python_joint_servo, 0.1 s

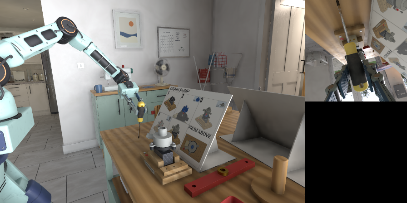R joints -48 58 -23 82 -34 75 134, 537 79 183, 9 -85 -51, 100 9 2, 32. Torso joints 370. Base. Camera 287 -657 374, 39 90 -20, 91 -40 -4
arm.servo_j([-0.839, 1.008, -0.397, 1.436, -0.593, 1.311, 2.347])
arm.gripper.move(0.032)
torso.move(0.370)
base.move(0.000, 0.000, 0.000)

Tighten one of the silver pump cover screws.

arm.servo_j([-0.953, 1.164, -0.464, 1.394, -0.708, 1.424, 2.421])
arm.gripper.move(0.000)
